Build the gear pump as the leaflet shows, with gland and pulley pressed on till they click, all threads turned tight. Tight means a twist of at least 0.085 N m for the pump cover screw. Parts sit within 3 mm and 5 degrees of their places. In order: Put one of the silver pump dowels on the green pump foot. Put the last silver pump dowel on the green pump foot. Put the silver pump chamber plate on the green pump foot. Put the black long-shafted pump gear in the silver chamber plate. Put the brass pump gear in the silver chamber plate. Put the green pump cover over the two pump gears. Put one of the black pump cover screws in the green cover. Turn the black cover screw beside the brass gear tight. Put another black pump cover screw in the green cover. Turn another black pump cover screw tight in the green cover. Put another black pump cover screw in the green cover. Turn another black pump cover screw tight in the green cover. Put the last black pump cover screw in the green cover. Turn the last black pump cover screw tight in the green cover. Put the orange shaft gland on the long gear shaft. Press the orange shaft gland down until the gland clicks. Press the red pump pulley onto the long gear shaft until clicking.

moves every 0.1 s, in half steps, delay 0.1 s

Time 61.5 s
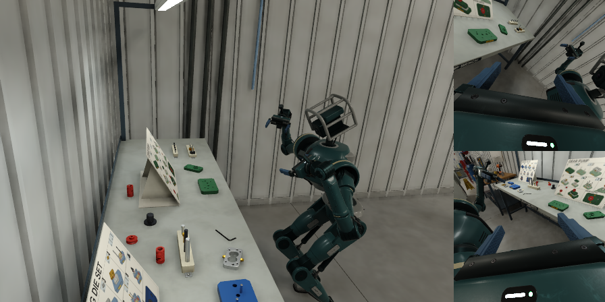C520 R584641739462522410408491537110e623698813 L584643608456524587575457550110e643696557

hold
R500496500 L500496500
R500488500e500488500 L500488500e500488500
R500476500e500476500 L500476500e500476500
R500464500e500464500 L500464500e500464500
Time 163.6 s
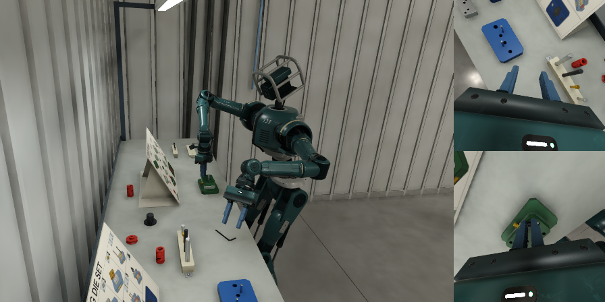C520 R481690663500600499559501581009e478600730 L514662503469577444413500549044e600628561

R500500503501600499510
R500500503501524499505
R501500501500440500500
R501500499500396500500
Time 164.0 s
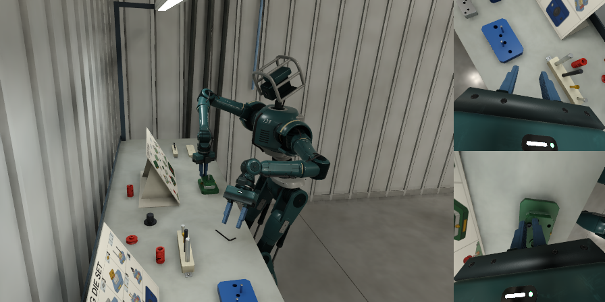C520 R481690664500600500574500567014e478600730 L514662503469577444413500549044e600628561

R500500500500386500500
R500500500500386500500
R499500499499386501500e495512509
R500500500499386501500
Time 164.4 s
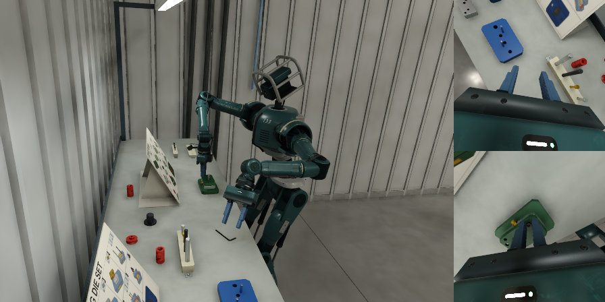C520 R481690664500600500502500600014e477604732 L514662503469577444413500549044e600628561

R500500500499386501500
R500500500500388500500
R500500500500388500500
R501500499500388500500
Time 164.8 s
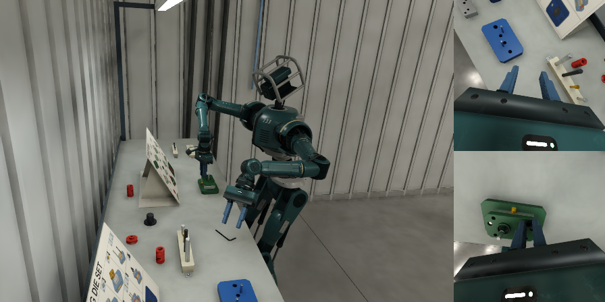C520 R481690664500600500436500577014e476606733 L514662503469577444413500549044e600628561

R501500499499388501500e497510503
R499500499499386501500
R500498500500386500500
R500500500500388500500
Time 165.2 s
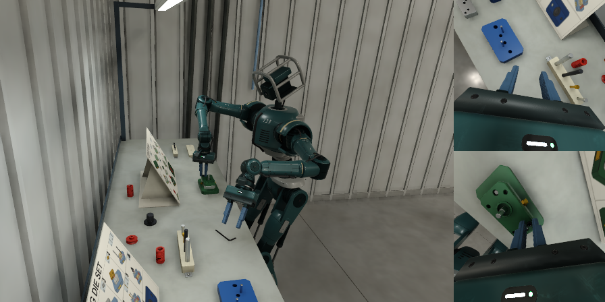C520 R481690664500600500400500495014e475610734 L514662503469577444413500549044e600628561

R500500500500388500500
R500500500500386500500e499504504
R500500500500386500500
R500500500499388501500
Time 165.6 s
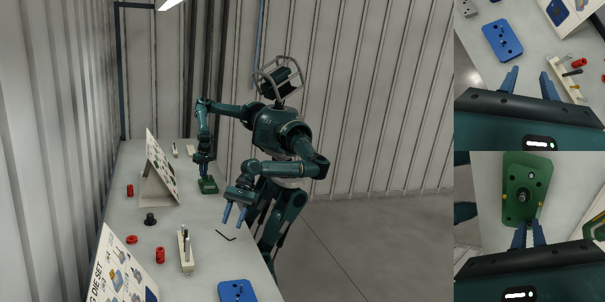C520 R481690664500600500428500431014e475611735 L514662503469577444413500549044e600628561

R500500500499388501500
R500500500500386500500
R500500500500386500500
R500500500500388500500e499504504
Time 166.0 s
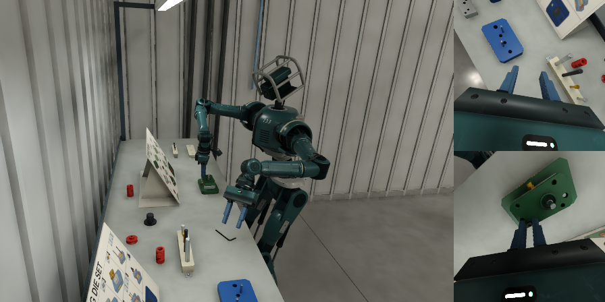C520 R481690664500600500511500401014e474614736 L514662503469577444413500549044e600628561

R500500500500388500500
R500500500499386501500
R500502500499386501500
R500500500500388500500
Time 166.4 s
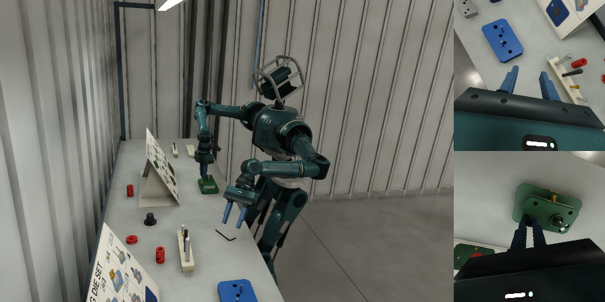C520 R481690664500600499580500440014e474616736 L514662503469577444413500549044e600628561

R500500500501396501500e500500500
R500500500500432500500
hold
R500500500500496500500
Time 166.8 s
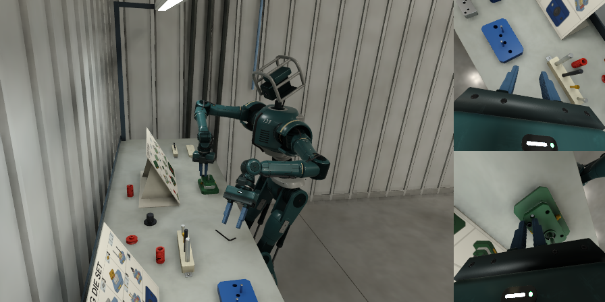C520 R481690664500600500599500486014e474616736 L514662503469577444413500549044e600628561

hold
R500500500500508500486
R500500500500546500500
R500500500500586500500
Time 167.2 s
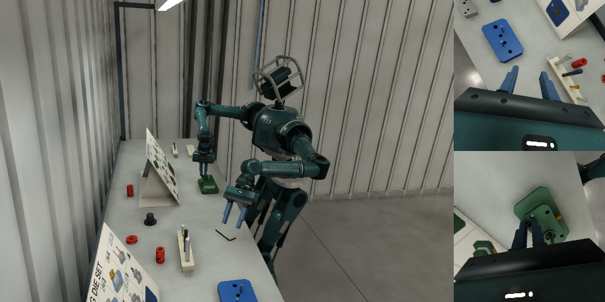C520 R481690664500600500596500473009e474616736 L514662503469577444413500549044e600628561

R500500500500608500500
R500500500500612500500e501488499
R500500500501614499500
R500500500501614499500
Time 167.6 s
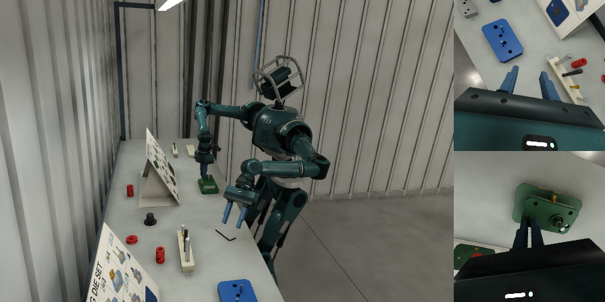C520 R481690664500600500548500412008e474615736 L514662503469577444413500549044e600628561

R499500501501612499500
R499500501500614500500e503486497
R499500501500614500500
R499500501500614500500
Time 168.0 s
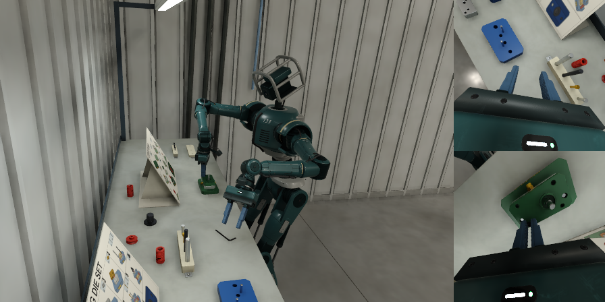C520 R481690663500600500469500405008e474613735 L514662503469577444413500549044e600628561

R499500501501612499500
R499500501501612499500
R499500501501614499500e503488494
R500500503503614500500
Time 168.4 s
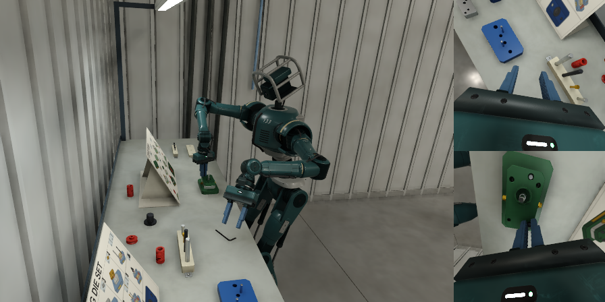C520 R481690663500600499410500457008e475611735 L514662503469577444413500549044e600628561

R500500503503614500500
R500500503501612499500
R500500503501612499500e504484496
R500500503501612499500
